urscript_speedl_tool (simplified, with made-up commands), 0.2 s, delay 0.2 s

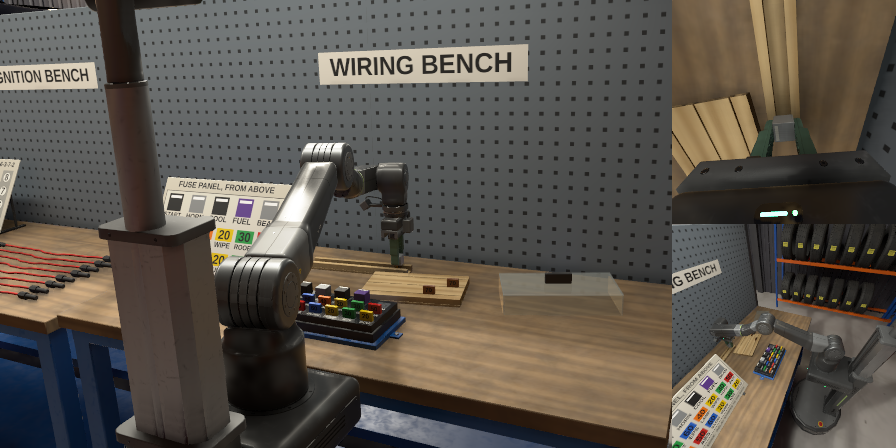R 129 614 1798, 1 100 0, 40 0 92, 27. Base. Camera 659, -2 27 96, 100 6 0

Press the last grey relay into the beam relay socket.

speedl(in_tool([-0.013, -0.054, -0.134, 0.00, 0.00, -0.22]), a=5)
rq_move(218)
set_base([0.000, 0.000, 0.00])
